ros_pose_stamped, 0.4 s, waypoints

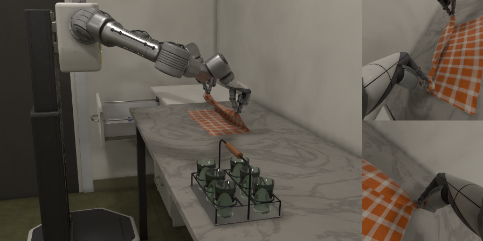R 694 -260 902, 0 0 -100, 100 0 0, 0, tips 17 41 135, 20 55 136, 7 49 68, -11 47 60. L 689 137 911, 5 0 -100, -73 69 -4, 0, tips 17 -41 135, 22 -54 136, 7 -48 68, -11 -46 60. Base. Camera 22 -1833 1319, 24 93 -26, 97 -25 0
right_pose: {position: {x: 0.6939, y: -0.2600, z: 0.9023}, orientation: {x: 0.707, y: 0.707, z: 0.000, w: 0.003}}
right_gripper: {position: 0.0000}
right_thumb: {thumb_x: 0.0169, thumb_y: 0.0410, thumb_z: 0.1354}
right_index: {index_x: 0.0198, index_y: 0.0552, index_z: 0.1357}
right_middle: {middle_x: 0.0070, middle_y: 0.0486, middle_z: 0.0677}
right_ring: {ring_x: -0.0107, ring_y: 0.0468, ring_z: 0.0602}
left_pose: {position: {x: 0.6891, y: 0.1369, z: 0.9110}, orientation: {x: -0.395, y: 0.918, z: -0.010, w: 0.022}}
left_gripper: {position: 0.0000}
left_thumb: {thumb_x: 0.0169, thumb_y: -0.0410, thumb_z: 0.1347}
left_index: {index_x: 0.0220, index_y: -0.0540, index_z: 0.1356}
left_middle: {middle_x: 0.0069, middle_y: -0.0483, middle_z: 0.0677}
left_ring: {ring_x: -0.0108, ring_y: -0.0463, ring_z: 0.0601}
base: {forward: 0.0000, left: 0.0000, turn_left: 0.000}

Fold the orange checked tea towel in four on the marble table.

right_pose: {position: {x: 0.6533, y: -0.2618, z: 0.8832}, orientation: {x: 0.707, y: 0.707, z: -0.001, w: 0.000}}
right_thumb: {thumb_x: 0.0190, thumb_y: 0.0604, thumb_z: 0.1285}
right_index: {index_x: 0.0209, index_y: 0.0387, index_z: 0.1290}
right_middle: {middle_x: 0.0070, middle_y: 0.0480, middle_z: 0.0679}
right_ring: {ring_x: -0.0107, ring_y: 0.0462, ring_z: 0.0604}
left_pose: {position: {x: 0.6457, y: 0.1348, z: 0.8855}, orientation: {x: -0.397, y: 0.917, z: -0.018, w: 0.035}}
left_thumb: {thumb_x: 0.0187, thumb_y: -0.0579, thumb_z: 0.1288}
left_index: {index_x: 0.0211, index_y: -0.0400, index_z: 0.1299}
left_middle: {middle_x: 0.0069, middle_y: -0.0483, middle_z: 0.0681}
left_ring: {ring_x: -0.0108, ring_y: -0.0455, ring_z: 0.0607}
